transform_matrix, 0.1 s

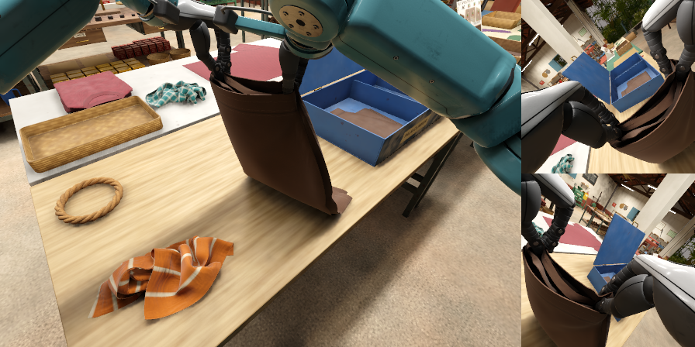R 583 -49 362, 29 9 -95, 92 -31 25, 0, tips 15 37 125, 22 50 125, 6 51 126. L 647 72 368, 15 -20 -97, -78 58 -24, 0, tips 16 -36 124, 21 -49 125, 3 -47 122. Base. Head 0 42. Camera 161 0 545, 74 0 -67, 0 -100 0
right matrix: 0.273 0.918 0.287 0.583 0.946 -0.310 0.093 -0.049 0.174 0.246 -0.954 0.362; gripper: 0.000; thumb: 0.015 0.037 0.125; index: 0.022 0.050 0.125; middle: 0.006 0.051 0.126
left matrix: -0.610 -0.777 0.152 0.647 -0.789 0.580 -0.202 0.072 0.068 -0.243 -0.968 0.368; gripper: 0.000; thumb: 0.016 -0.036 0.124; index: 0.021 -0.049 0.125; middle: 0.003 -0.047 0.122
base: 0.000 0.000 0.000
head: 0.000 0.735

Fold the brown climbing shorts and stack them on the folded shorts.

right matrix: 0.273 0.918 0.286 0.583 0.946 -0.310 0.092 -0.049 0.173 0.246 -0.954 0.383; thumb: 0.021 0.082 0.100; index: 0.018 0.021 0.108; middle: 0.005 0.036 0.117
left matrix: -0.610 -0.777 0.154 0.648 -0.790 0.580 -0.200 0.072 0.066 -0.243 -0.968 0.389; thumb: 0.021 -0.078 0.101; index: 0.017 -0.020 0.108; middle: 0.005 -0.039 0.118
head: 0.000 0.738
